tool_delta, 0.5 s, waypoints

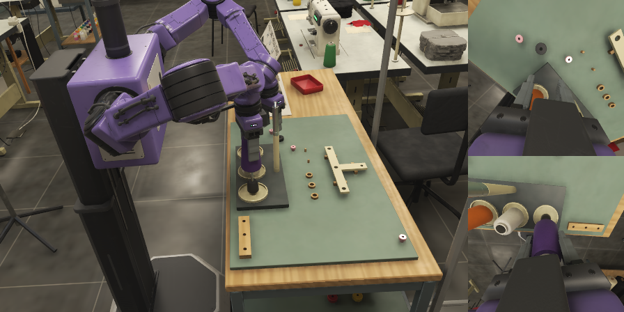R -2 606 896, 0 100 0, 26 0 -96, 49. L 74 677 1146, 7 100 6, 64 0 -77, 46. Base. Camera 1589, -4 57 82, 100 8 0

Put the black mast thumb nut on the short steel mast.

R500500500500500500490 L552478562502489459500 B500500500
